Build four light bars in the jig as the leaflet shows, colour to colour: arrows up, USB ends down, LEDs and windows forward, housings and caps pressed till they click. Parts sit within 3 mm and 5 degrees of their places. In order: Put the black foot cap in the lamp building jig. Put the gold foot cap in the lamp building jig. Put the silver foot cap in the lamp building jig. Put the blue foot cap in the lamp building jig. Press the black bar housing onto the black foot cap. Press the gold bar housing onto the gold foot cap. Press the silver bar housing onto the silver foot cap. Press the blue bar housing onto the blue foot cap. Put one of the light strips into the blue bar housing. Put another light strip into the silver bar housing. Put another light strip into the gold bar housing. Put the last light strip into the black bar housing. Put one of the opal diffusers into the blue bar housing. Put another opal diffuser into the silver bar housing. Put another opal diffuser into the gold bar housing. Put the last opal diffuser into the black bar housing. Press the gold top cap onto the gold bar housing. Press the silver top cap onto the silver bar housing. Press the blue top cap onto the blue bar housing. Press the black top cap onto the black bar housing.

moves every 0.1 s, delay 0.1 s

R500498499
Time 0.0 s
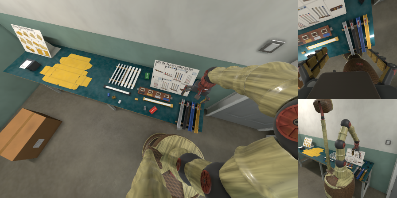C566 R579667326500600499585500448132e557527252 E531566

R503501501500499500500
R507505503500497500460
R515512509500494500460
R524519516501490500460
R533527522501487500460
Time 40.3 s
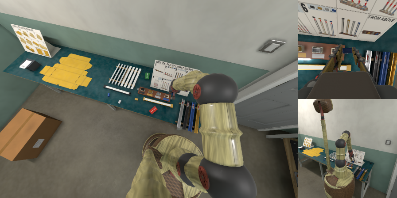C566 R558716363515595527598490481034e549563285 E531566

R472519497501507509500
R485514498501506506500
R494508498501504503500
R499502498500502501500
R501499499500501500500
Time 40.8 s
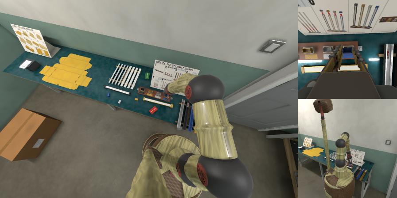C566 R547725362508596527596501471034e545568288 E531566

hold
R500498499
hold
R501500499501500499500
R502503499502501498500
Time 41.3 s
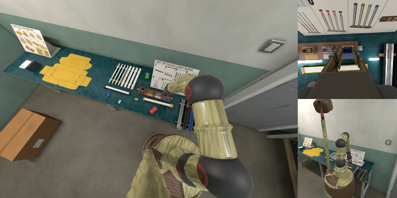C566 R547725363508596527595500470034e545569288 E531566

R502504499
R502503499
R502503500
R501504499
R500504498
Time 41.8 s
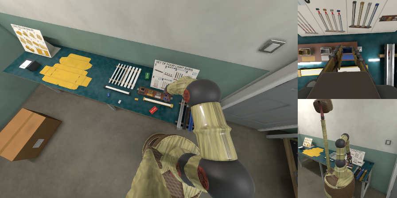C566 R548728363510595529595499469034e545573287 E531566

R500503498
R500503499
R500503499
R500504499
R501504498
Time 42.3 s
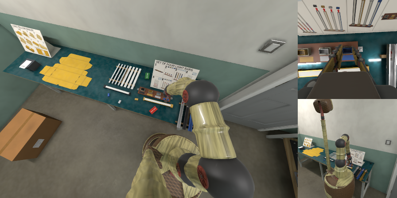C566 R548730363510595529595499469034e545575288 E531566

hold
R501501499500500500500
hold
hold
R500499499500500500500
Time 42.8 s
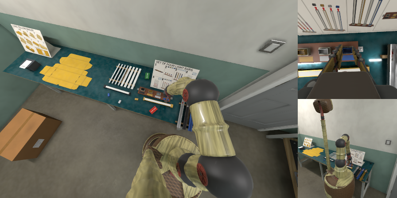C566 R548731363509595529595500470034e545575289 E531566

hold
hold
hold
R500498499
hold
hold
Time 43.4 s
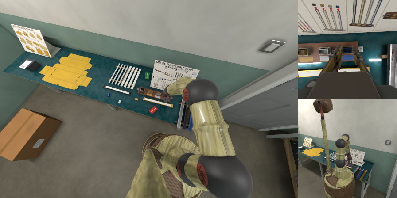C566 R548731363509595528595500470034e545575289 E531566

hold
R500498499500500500512
hold
hold
hold
hold
